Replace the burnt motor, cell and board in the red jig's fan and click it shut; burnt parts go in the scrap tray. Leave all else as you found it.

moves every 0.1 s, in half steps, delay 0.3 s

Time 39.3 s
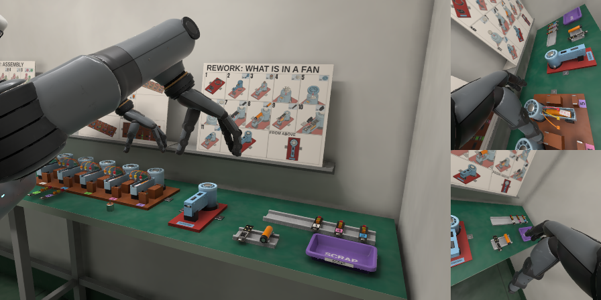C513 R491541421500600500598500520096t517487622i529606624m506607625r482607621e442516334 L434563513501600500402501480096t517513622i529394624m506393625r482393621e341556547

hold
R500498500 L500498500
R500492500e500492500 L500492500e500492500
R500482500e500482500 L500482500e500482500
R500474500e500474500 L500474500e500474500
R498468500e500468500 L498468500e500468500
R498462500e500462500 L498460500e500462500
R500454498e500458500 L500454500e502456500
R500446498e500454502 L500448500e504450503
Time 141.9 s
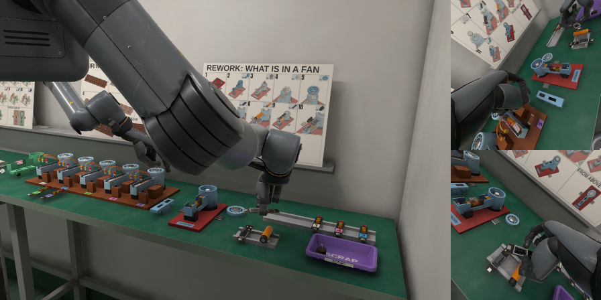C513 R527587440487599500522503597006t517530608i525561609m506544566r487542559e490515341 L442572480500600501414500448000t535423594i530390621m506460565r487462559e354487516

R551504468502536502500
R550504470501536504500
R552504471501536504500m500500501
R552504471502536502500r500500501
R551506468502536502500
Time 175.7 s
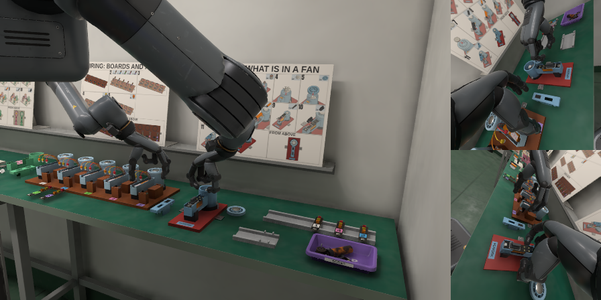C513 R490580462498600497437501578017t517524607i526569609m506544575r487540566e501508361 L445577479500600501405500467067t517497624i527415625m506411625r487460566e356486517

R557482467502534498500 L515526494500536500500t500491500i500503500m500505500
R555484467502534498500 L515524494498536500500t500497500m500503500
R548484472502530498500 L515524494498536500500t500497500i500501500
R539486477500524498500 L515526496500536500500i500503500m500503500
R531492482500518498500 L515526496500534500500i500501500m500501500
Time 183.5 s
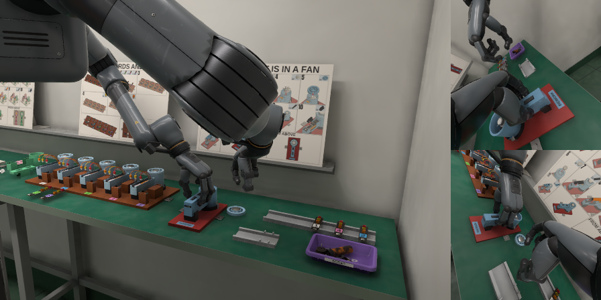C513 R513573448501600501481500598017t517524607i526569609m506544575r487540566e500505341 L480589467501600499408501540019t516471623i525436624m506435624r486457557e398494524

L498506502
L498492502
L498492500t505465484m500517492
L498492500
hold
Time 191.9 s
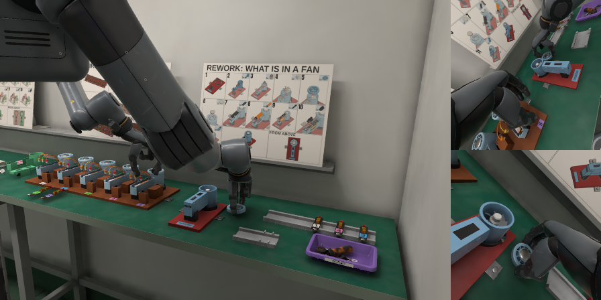C513 R510596478500600500524499597049t516512624i526578625m506578625r487541558e482523371 L442572480500600501414500449037t517480623i526427625m506427625r487460566e362483522

R481456506498474500500t504536491i498481496m500483495
R477478507500466500500t504537491i498480496
R475494507500464500500m500483495
R475500509500464502500t504536491i498481496
R475500507500466502500t504534492i499482497m500484496
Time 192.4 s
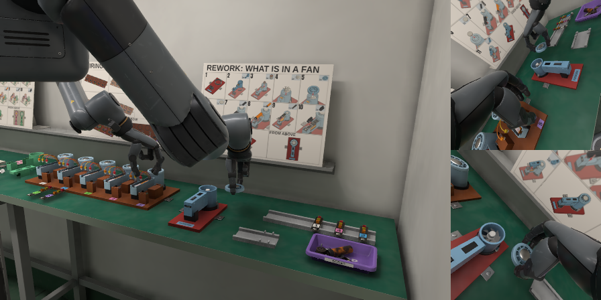C513 R507581479501600500512500599049t517513624i526578625m506578624r486543557e489519368 L442572480500600501414500449037t517480623i526427625m506427625r487460566e362483522

R475502507500466500500t503532493i499483497m500485496
R475502507500464500500t503530494i499484497m500486496
R475500507500464502500t503529494
R475500507500464502500t503528494i499485497m500487496
R473500506500464500500t503528495m500487497
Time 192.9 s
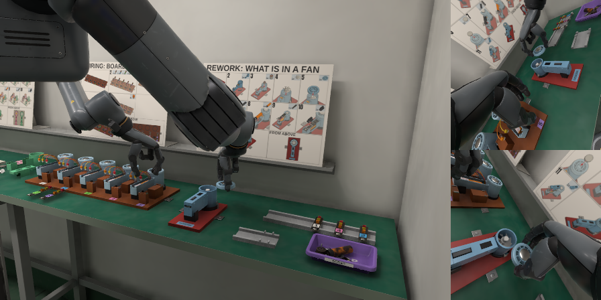C513 R500581481501600501478499598049t517513624i526578625m506578625r486543557e494513372 L442572480500600501414500449037t517480623i526427625m506427625r487460566e362483522

R473500508500466500500
R475500507500466500500
R477500507500468500500
R481500506500472500500t503530494e504486531
R483500504500476502500t503531493i499484497m500486496
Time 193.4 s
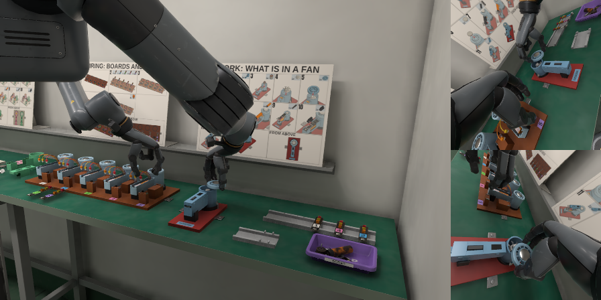C513 R493581483500600501447499585049t517512624i526578625m506577625r486543557e496509379 L442572480500600501414500449037t517480623i526427625m506427625r487460566e362483522

R488500502500482500500t504532493
R492500503498488500500t504533493i499483497m500485496
R496500501t504534492
hold
R500500498t503533493
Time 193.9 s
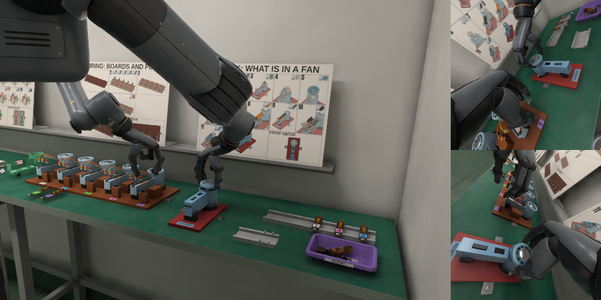C513 R488581484500600501430499571049t517512624i526578625m506577625r486543557e496507385 L442572480500600501414500449037t517480623i526427625m506427625r487460566e362483522

Rt503532493
R500500500
R498506502502500500500t503530493i499484497m500486496
R496514503t503529494m500487496
R498516502i499485497
R500516502m500487497
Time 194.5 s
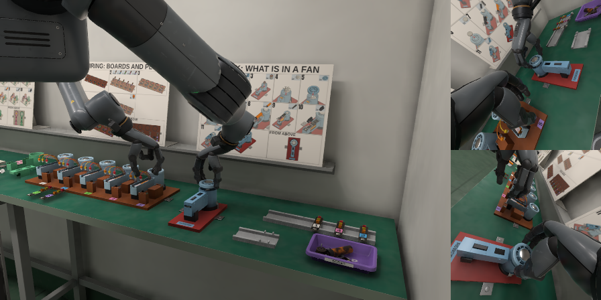C513 R488582484500600501429499570049t517512624i526578625m506577625r486543557e496507386 L442572480500600501414500449037t517480623i526427625m506427625r487460566e362483522

R500516500
R500520498
R500526498t503531494i499485498m500487497
R500530498t502533493i499484497m500486496
Rt502535492i499483497m500485496
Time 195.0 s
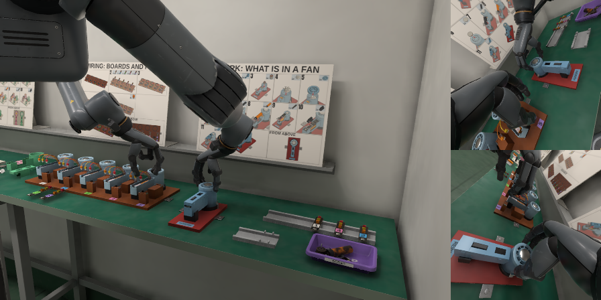C513 R488584485500600502429499570049t517512623i526577624m506577624r486543557e494508387 L442572480500600501414501449037t517480623i526427625m506427625r487460566e362483522

R502528498
Rt503537491m500485496
R502526498
R502516498i499483497
R502506498
R502498498t503536492
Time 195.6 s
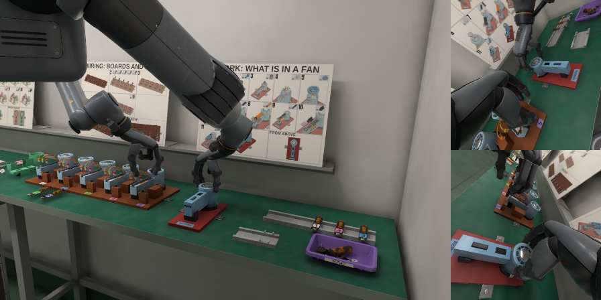C513 R487585485500600502429499570049t517511623i526577624m506576624r486543557e494508387 L442572480500600501414501449037t517480623i526427625m506427625r487460566e362483521

R500492498t503534493i499484497m500486496
R500492498t503532493m500486496
R500492500t502530494i499485497m500486496
Rt502523497i499488499m500490498
hold
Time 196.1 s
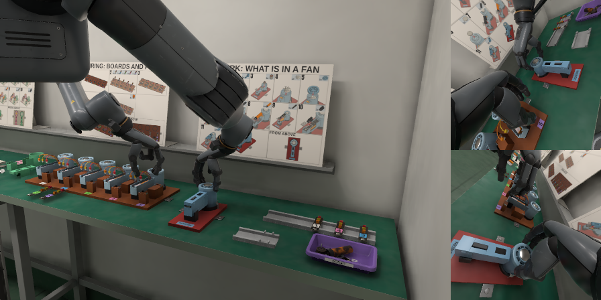C513 R488584485500600501429499570049t517512623i526578624m506577624r486543557e495508386 L442572481500600501414500449037t517480623i526427625m506427625r487460566e362483522

Rt501517498i499491499m500492498
Rt500506499i500497499m500497499
Rt500499500i500500499m500500499
Rt500499500i500501500m500501500
Rt500499500i500501500m500501500
Rt500499500i500502500m500502500 L500500500
Rt500495500i500505500m500505500r500499502
Rt500492500i501510500m500510500r500499505
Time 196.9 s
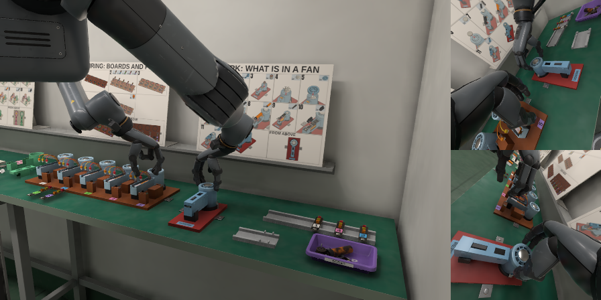C513 R488583485500600502429499570054t516509624i527580625m506579625r486543557e495507386 L442572480500600501414500449037t517480623i526427625m506427625r487460566e362483522

Rt500493500i501510500m500511500r500499505
Rr500499506
Rt500499500i500502500r500499505
Rr500499504
R500498500
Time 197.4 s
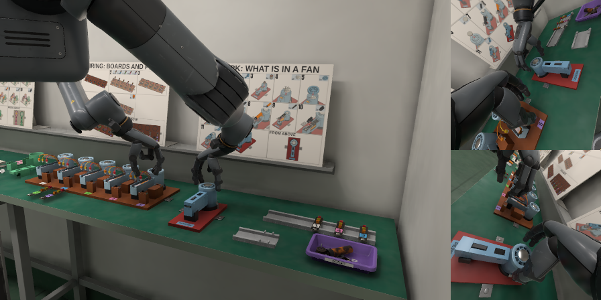C513 R488583485500600501429499570072t516502624i528590625m506590625r487541561e495508386 L442572481500600501414500449037t517480623i526427625m506427625r487460566e362482522

R500480500r500500501
R501460496
R504444484
R508438471
R511444445e533482438
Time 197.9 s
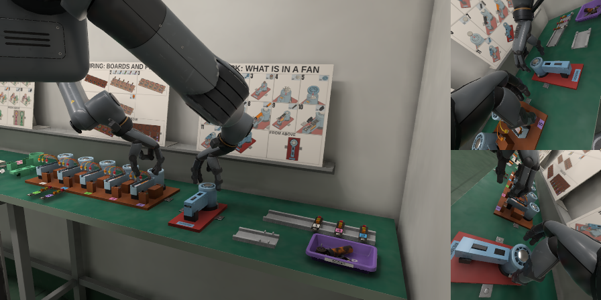C513 R488580485500600502429499570074t516501624i528591625m506591625r487540566e496507385 L442572481500600501414500449037t517480623i526427625m506427625r487460566e362482522

R516456423
R520462414
R517466416
R516470427
R512476439
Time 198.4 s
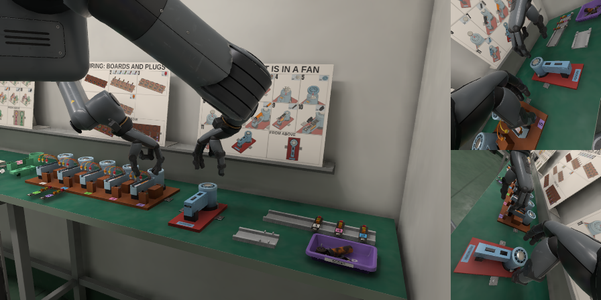C513 R491566472501600502429499570074t516501624i528591625m506592625r487540566e504503366 L442572481500600501414500449037t517480623i526427625m506427625r487460566e362482522

R508482453
R509486465
R505492480
hold
hold
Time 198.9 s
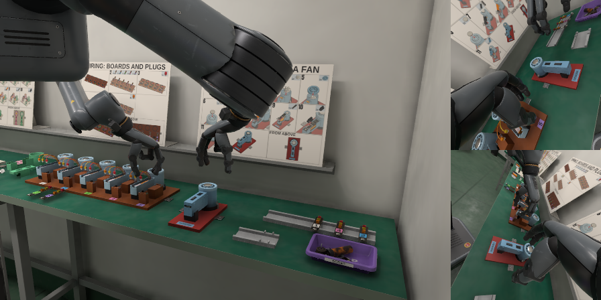C513 R495558455501600502429499570074t516501624i528591625m506592625r487540566e506499351 L442572481500600501414500449037t517480623i526427625m506427625r487460566e362482522

hold
hold
hold
hold
hold
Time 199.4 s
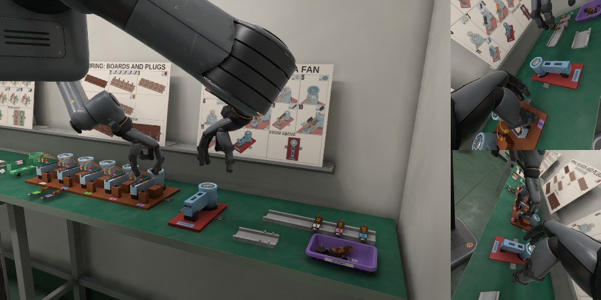C513 R495558453500600502429499570074t516501624i528591625m506592625r487540566e506499350 L442572481500600501414500449037t517480623i526427625m506427625r487460566e362482521

hold
hold
hold
hold
hold
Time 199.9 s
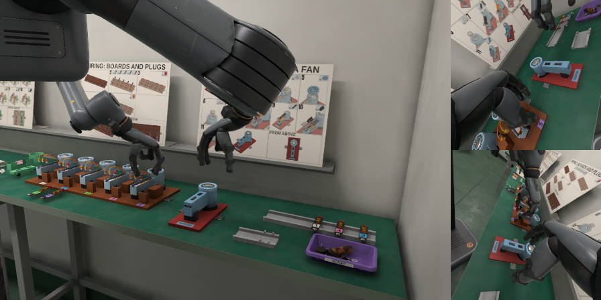C513 R495558453500600502429499570074t516501624i528591625m506592625r487540566e506499350 L442572481500600501414500449037t517480623i526427625m506427625r487460566e362482521

hold
hold
hold
hold
hold
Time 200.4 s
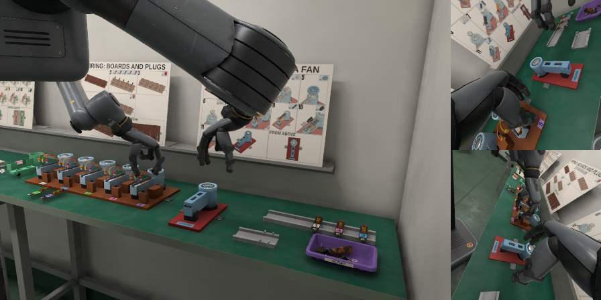C513 R495558453500600502429499570074t516501624i528591625m506592625r487540566e506499350 L442572481500600501414500449037t517480623i526427625m506427625r487460566e362482521

done
